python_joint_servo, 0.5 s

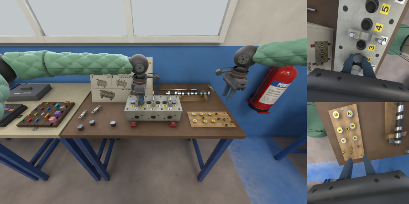R joints -40 120 35 119 106 -71 -47, 654 -393 152, 0 0 -100, 100 3 0, 32. L joints 98 38 -97 116 -86 85 -12, 666 63 115, 0 0 -100, -100 0 0, 27. Torso joints 562. Base. Head 0 39. Camera 147 -3 532, 77 0 -64, 0 -100 0
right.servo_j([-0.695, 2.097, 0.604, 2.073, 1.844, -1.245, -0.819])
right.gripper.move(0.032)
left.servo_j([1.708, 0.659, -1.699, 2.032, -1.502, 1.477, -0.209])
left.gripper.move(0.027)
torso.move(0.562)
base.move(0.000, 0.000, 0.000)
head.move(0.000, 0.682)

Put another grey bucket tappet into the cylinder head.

left.servo_j([1.710, 0.659, -1.698, 2.031, -1.499, 1.480, -0.210])
left.gripper.move(0.042)
